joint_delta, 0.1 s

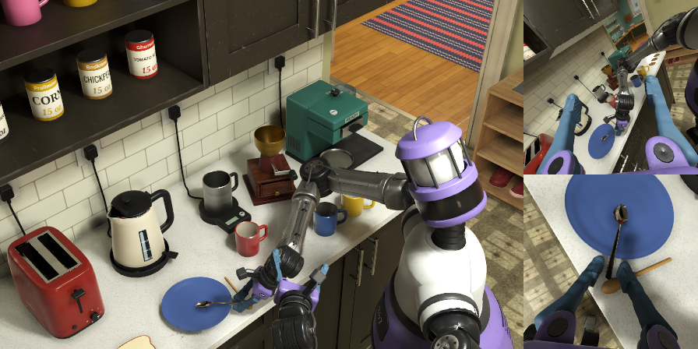R joints 74 35 -94 111 34 -76 -96, 540 -128 26, 63 1 -78, 1 -100 0, 22. L joints 52 32 -17 120 -64 67 -38, 381 79 397, -7 -100 -7, -95 8 -29, 100. Torso joints 282. Camera 407 1140 1488, 4 -78 -62, -100 -4 -2

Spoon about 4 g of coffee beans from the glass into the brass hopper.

R501499500498505499497478
